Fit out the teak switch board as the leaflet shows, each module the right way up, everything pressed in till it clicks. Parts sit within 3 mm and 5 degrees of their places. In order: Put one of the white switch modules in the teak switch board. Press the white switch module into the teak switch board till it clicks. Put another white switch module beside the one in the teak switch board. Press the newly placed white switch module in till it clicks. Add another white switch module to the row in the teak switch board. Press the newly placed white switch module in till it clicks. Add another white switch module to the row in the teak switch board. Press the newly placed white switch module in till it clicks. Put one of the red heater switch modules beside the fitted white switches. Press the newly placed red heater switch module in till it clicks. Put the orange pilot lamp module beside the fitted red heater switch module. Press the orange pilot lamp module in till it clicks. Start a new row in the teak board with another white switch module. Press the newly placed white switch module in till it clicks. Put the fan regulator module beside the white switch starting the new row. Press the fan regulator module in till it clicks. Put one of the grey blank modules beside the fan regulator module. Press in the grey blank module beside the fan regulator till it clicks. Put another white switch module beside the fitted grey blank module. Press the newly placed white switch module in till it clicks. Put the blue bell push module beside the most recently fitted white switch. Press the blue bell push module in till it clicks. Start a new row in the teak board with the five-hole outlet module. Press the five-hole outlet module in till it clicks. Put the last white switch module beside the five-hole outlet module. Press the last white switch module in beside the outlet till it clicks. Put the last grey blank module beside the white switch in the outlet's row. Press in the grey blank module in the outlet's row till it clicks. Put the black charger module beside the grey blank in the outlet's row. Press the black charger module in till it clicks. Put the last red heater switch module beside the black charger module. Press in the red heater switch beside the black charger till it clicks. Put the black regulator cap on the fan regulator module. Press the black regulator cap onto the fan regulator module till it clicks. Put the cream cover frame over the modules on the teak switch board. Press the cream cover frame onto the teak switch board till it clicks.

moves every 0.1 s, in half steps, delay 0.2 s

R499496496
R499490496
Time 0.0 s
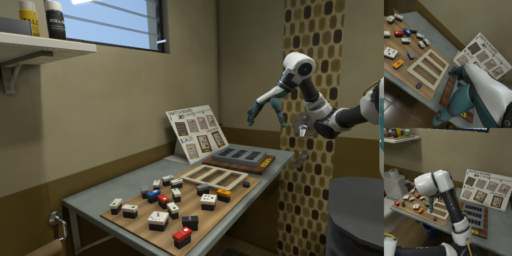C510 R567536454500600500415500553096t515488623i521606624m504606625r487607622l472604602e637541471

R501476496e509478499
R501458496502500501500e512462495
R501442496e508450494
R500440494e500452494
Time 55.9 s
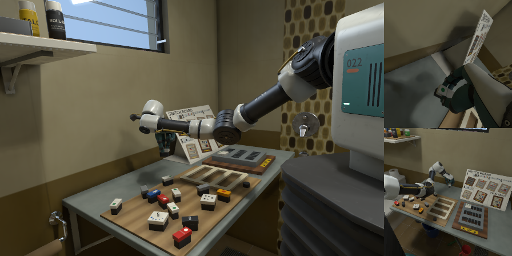C510 R475570509502600505531494595017t514530624i524562625m506563625r490543556l478541551e543535445

B471502433
B474502441
B479502452
B486501468
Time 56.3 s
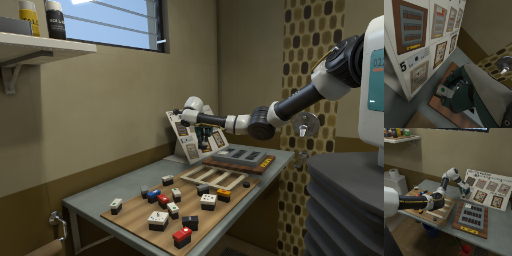C510 R522569528503600504549495587017t514530624i524562625m506563625r490543556l478541551e574535453

B494500484
hold
hold
hold
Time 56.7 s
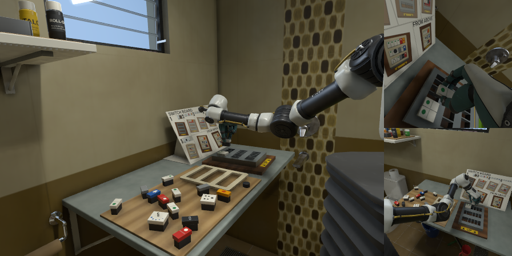C510 R543569534503600504555495583017t514530624i524562625m506563625r490543556l478541551e584535454

hold
hold
hold
hold
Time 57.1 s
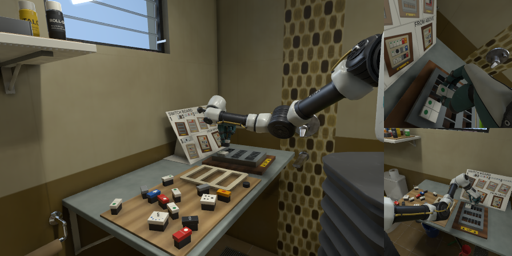C510 R541570534503600504555495583017t514530624i524562625m506563625r490543556l478541551e584535454

hold
R501516498502504501500
R503534499501508503500
R503538499501508503500
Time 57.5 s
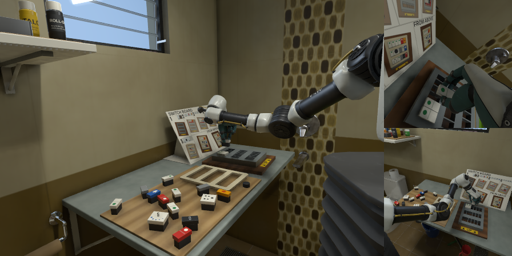C510 R541570534503600504556495583017t514530624i524562625m506563625r490543556l478541551e584535454

R501526498
R501512498
R503502497
Rt503520493i498488496
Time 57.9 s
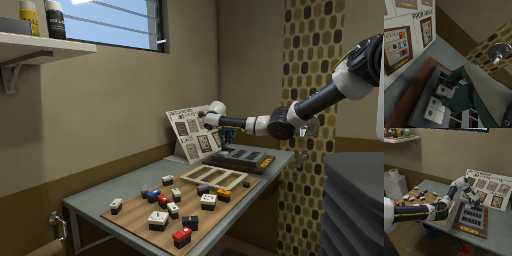C510 R541577534502600505559495581017t514530624i524562625m506563625r490543556l478541551e582536452

hold
hold
hold
hold
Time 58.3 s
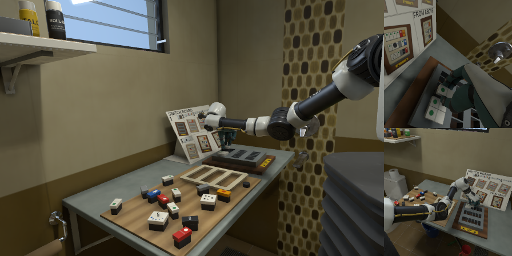C510 R541578534502600505559495581017t515530624i524562625m506563625r490543556l478541551e582536452

hold
R501500496
R501504496
R501510496
R503510497
R501508496
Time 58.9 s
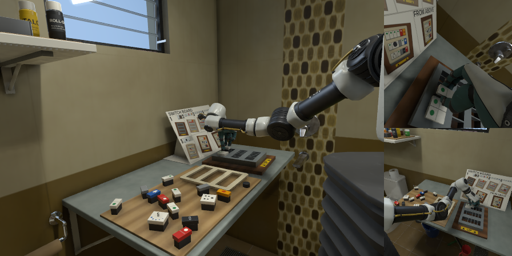C510 R541579534502600505559495581017t515530624i524562625m506563625r490543556l478541551e582536452

hold
hold
hold
Rt502515496i498491498m500493498
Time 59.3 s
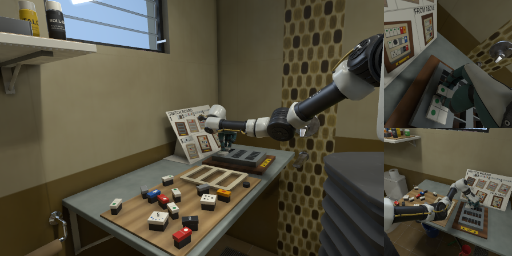C510 R541580534502600505559495581017t515530624i524562625m506563625r490543556l478541551e582537452

Rt501505499i499497499m500498499
Rt500499500i500501500m500501500
Rt500497500i500503500m500503500
Rt500495500i500505500m500505500
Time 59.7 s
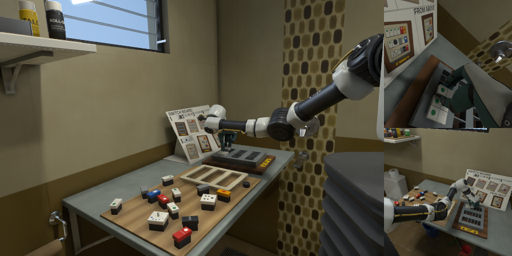C510 R541580534502600505559495581019t515529624i524563626m506564625r490543556l478541551e582537452

Rt500491500i500509499m500508500r500498503l500500503
Rt501490501i500507500m500506500r500497504l500499503
Rt501491501i500504500m500503500r500500505l501498506
Rt501493501r500499503l500499503
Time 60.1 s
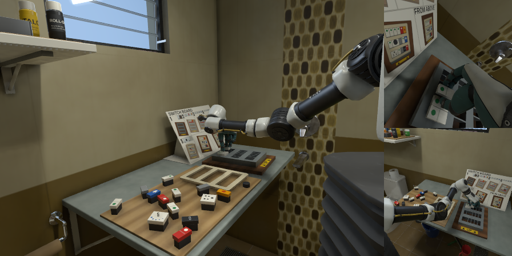C510 R541580534502600505559495581033t515523624i524571625m506572625r490541559l478541553e582537452

Rt500494501r500500502l500500503
R501494496r500500502l500500502
R501478496r500500502
R504464499500500500500t500497500r500500502
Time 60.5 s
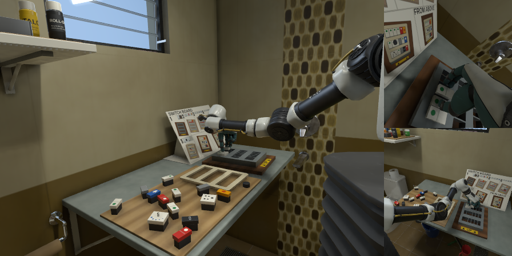C510 R541580534502600505559495581037t515520624i524572625m506572625r490541562l478540557e582537452

R515464513497500501500t500503500r500500502l501500501
R524480524493500502500t500505500r500500502
R524492524492500504500
R517502514l500499501
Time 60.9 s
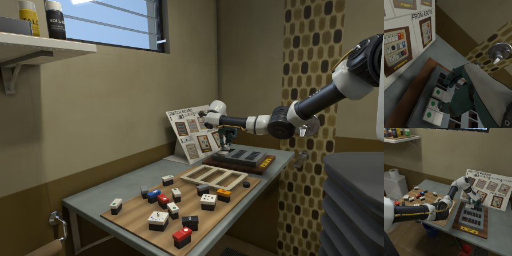C510 R543575536502600503559496581039t515518625i524572625m506572625r490541565l479540559e583535453

R509508505
R504516499
R501522496
R501528496t500501499
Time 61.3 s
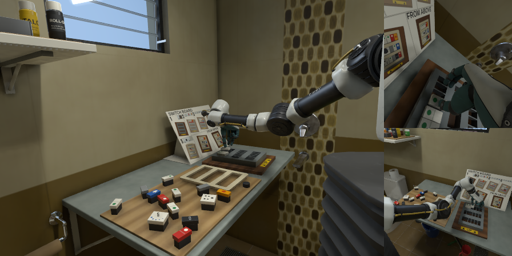C510 R545577539500600500559500581036t515521625i524572625m506572625r490541566l479539560e583533455

R503528497t501502499
R503532497
R503536497
R501532496t502503500
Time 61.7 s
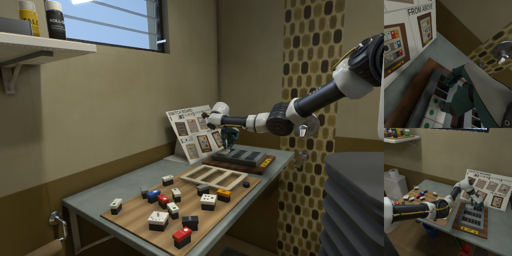C510 R545581539499600500559500581037t514520624i524572625m506572625r490541566l479539560e581533454

R502532494t504504501
Rt505505501
hold
Rt505505501
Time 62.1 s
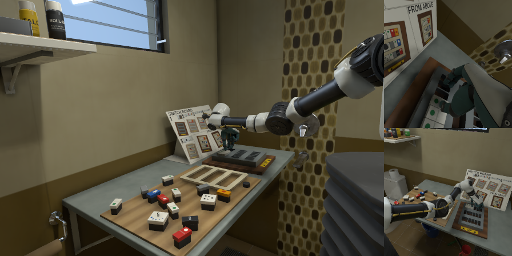C510 R545581539498600500559501581037t513520624i524572625m506572625r490541566l479539560e581532455

Rt506506501
R502518494
R502496494t507507501
R497466491502500494500
R487432483504494495500t506506500
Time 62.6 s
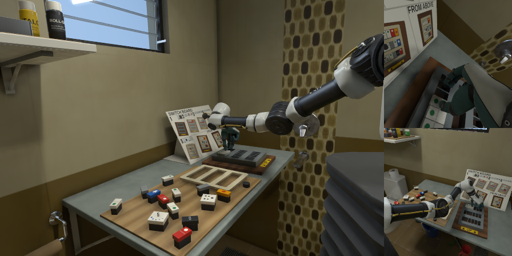C510 R545581539498600499559502581037t514520625i524572625m506572625r490541566l479539560e581532455

R467424460505484497500t499499499
R444450432504472499500t496496499
R427482413502464501500
R420496409500460500500
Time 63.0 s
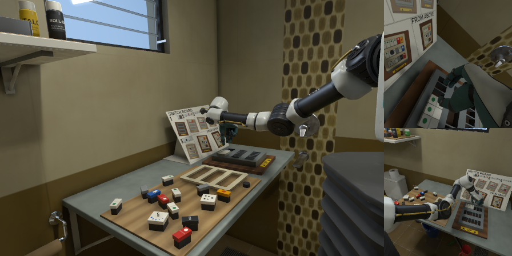C510 R541570535500600501553499585032t518525625i524572625m506572625r490541566l479539560e585535455

R419498413500460500500t499499500
R418498415502462501500
R419498413502460501500
R418496410502460501500
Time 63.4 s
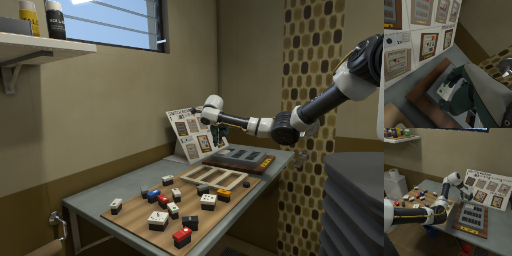C510 R525569518500600502528498596035t515522624i524572625m506572625r490541566l479539560e582543447

R420496411502460501500
R421496413502462501500
R421498413502460501500
R421496413502460501500
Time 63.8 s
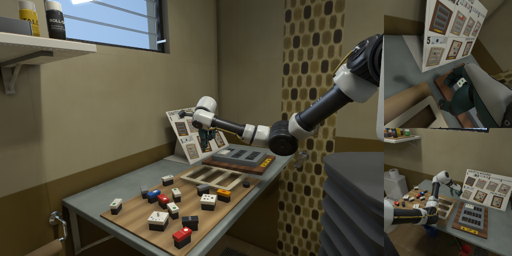C510 R510570502500600503505497600035t515522624i524572625m506572625r490541566l479539560e577547439

R421498413502460501500
R419496413502462501500
R421498413502462501500
R421496413502460501500
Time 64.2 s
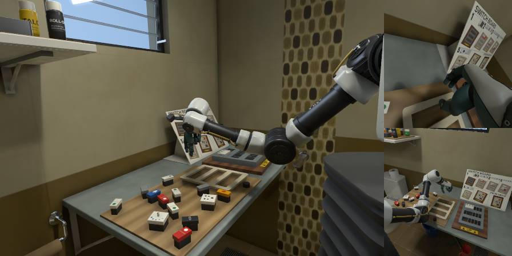C510 R492570483499600505474495596035t515522624i524572625m506572625r490541566l479539560e567550424

R430498423502464501500
R444496438502472501500
R465496459501482503500
R483496480499492502500
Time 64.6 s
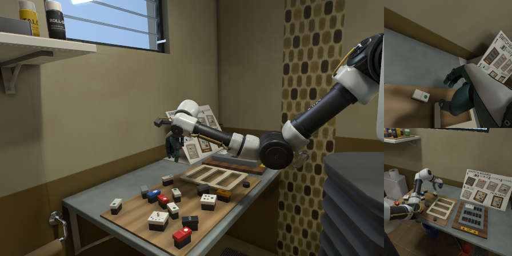C510 R478570469498600505452494588035t515522624i524572625m506572625r490541566l479539560e561549415

hold
R503496499
hold
R503502499t500496500i500504500m500504500
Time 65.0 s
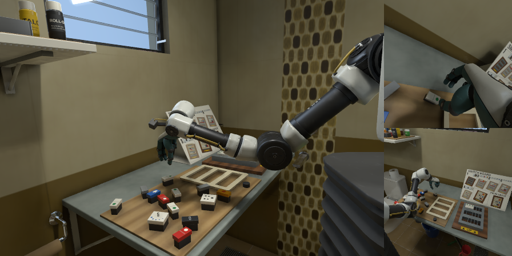C510 R473570463497600505446494584035t515522624i524572625m506572625r490541566l479539560e559548412

R503528499500496500500
R503558499500492500500
R503568499500492500500
R502556501t500499500
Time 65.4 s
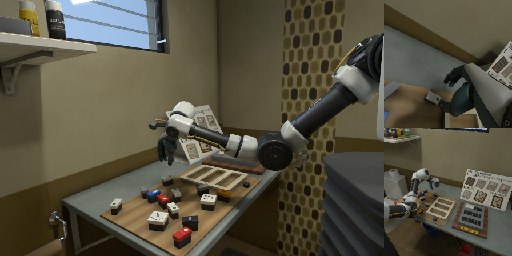C510 R473572464497600505445494583041t515519624i524575625m506575625r490541566l479539560e560549412

R503540499
R501526498
R501518496
R501516498
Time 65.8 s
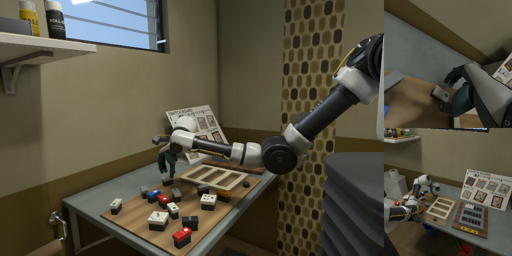C510 R473584464497600505442494581043t515518624i524576625m506576625r490541566l479539560e563552412

hold
R501500498
hold
hold
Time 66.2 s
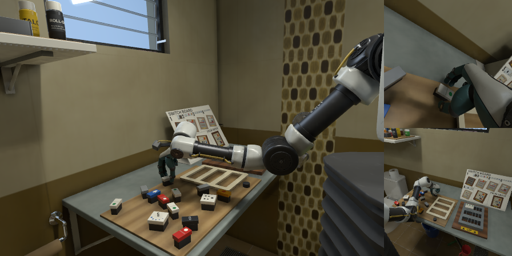C510 R473588464497600505442494581043t515518624i524576625m506576625r490541566l479539560e563552411

Rt500512500i500488500m500488500
hold
Rt500511500i500487500m500488500
Rt500503500i500494500
Rt500499500i500499500m500499500
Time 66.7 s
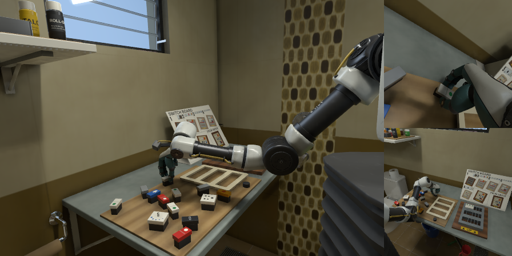C510 R473588464496600505442494581021t515528624i524564626m506564626r490541566l479539560e563552411

Rt501508497i499497498m500497498r500500499l500501499
Rt502517495i498493498m500494497r500500497l501500497
Rt502521493i498490497m499491496l501500497
Rr500500497l501500497
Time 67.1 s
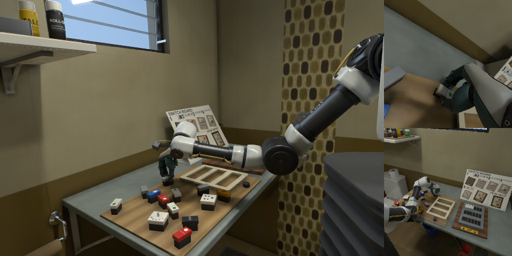C510 R473588464497600505442494581018t515529624i524563625m506563625r490541564l479539559e563552411

Rt502520494i499489496m499490496r500500497l501500497
hold
Rm500490496r500500497l500500498
hold
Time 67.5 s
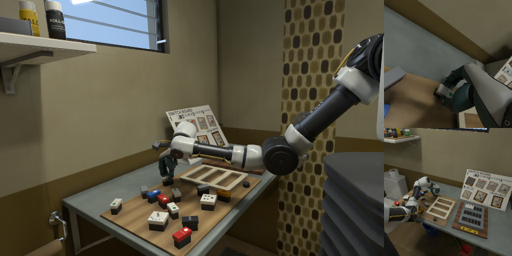C510 R473588464497600505442494581017t515530624i524562625m506562625r490540561l480539555e563552411

Rr500501497l500501498
hold
hold
R503484499r499501499l500501499
R503462499
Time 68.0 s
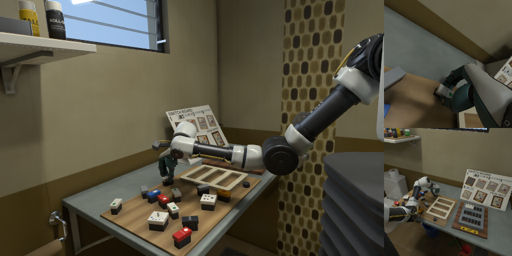C510 R473588464497600505442494581017t515530624i524562625m506562625r491541557l479540552e563552411

R503434499500498500500
R503410499500496500500t501521493r500501499l500501499
R511414504500484500500
R528442511500466500500
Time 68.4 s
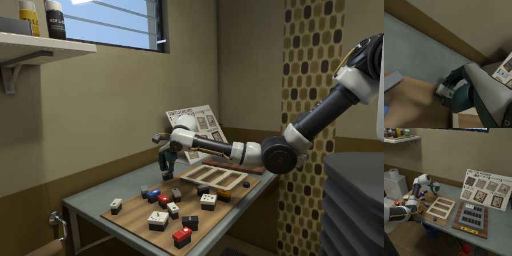C510 R473580464497600505441494581017t515530624i524562625m506562625r490542557l479541552e563552412

R543472516500448500500
R548486520500440500500
R550494520500436500500
R550496520500436500500
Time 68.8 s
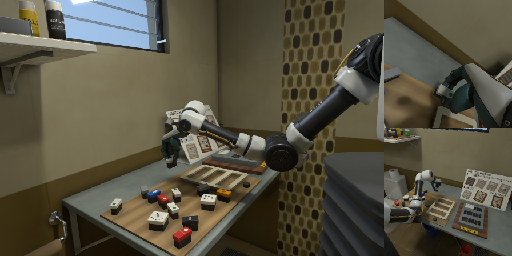C510 R479570466495600504423494563017t514530624i524562625m506562625r490543556l478542551e567552419

R548496520500436500500
R548496520497438501500
R550496520497436501500
R550496522497436501500
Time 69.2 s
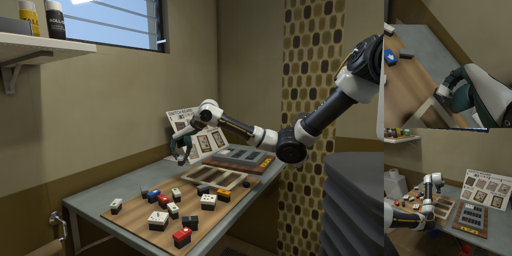C510 R488570471494600503403494524017t514530624i524562625m506562625r490543556l478542551e583552436

R550496522498436499500
R550496522498438499500
R550496522500438500500
R550496522499436502500
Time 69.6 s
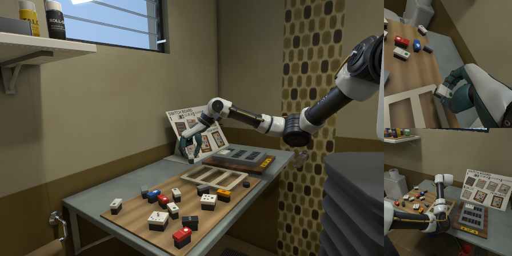C510 R498570475494600499402494481017t514530624i524562625m506562625r490543556l478542551e595543452

R548496522497436501500t503521493
R548496522498438499500
R548496522498438499500
R548496522500436500500
